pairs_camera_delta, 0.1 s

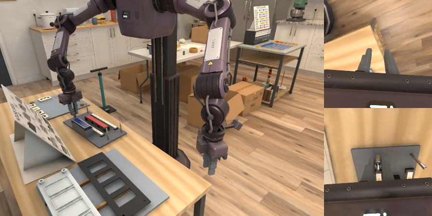R -487 25 1216, 1 89 46, 65 -36 67, 14. L 154 195 718, 1 89 46, 28 43 -86, 26. Base. Camera 618, -1 -89 -46

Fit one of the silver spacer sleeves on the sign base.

R: position x=+0 y=+10 z=+5 rotation rx=-0.2 ry=+0.0 rz=+0.0 grip=-14 | L: position x=+0 y=+0 z=+0 | base forward=+0 left=+0 turn_left=+0.0
